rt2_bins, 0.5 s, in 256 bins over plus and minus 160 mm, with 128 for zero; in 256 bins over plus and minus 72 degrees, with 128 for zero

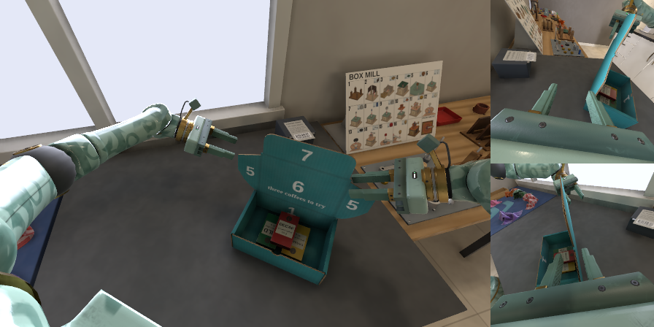R 530 -52 219, 0 86 -50, 100 0 0, 37. L 574 282 171, 31 -87 -38, -94 -34 0, 56. Base. Head 25 46. Camera 128 34 630, 63 29 -72, 42 -91 0

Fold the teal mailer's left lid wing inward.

0 129 153 113 128 128 128 173 128 122 127 128 128 126 124 128 128 128 128 128
